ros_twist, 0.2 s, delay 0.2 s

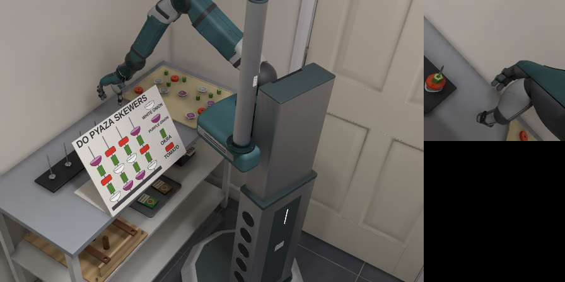R 582 266 162, 0 0 -100, 90 43 0, 62, tips 15 8 125, 21 85 125, 4 85 125. Base. Camera -851 987 1345, 56 -50 -66, -63 -78 5

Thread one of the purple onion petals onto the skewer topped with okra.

twist: {linear: {x: 0.081, y: -0.212, z: -0.079}, angular: {x: -0.03, y: 0.01, z: -0.36}}
gripper: {position: 0.062}
thumb: {thumb_x: 0.000, thumb_y: 0.000, thumb_z: 0.000}
index: {index_x: 0.000, index_y: 0.000, index_z: 0.000}
middle: {middle_x: 0.000, middle_y: 0.000, middle_z: 0.000}
cmd_vel: {linear: {x: 0.000, y: 0.000}, angular: {z: 0.00}}
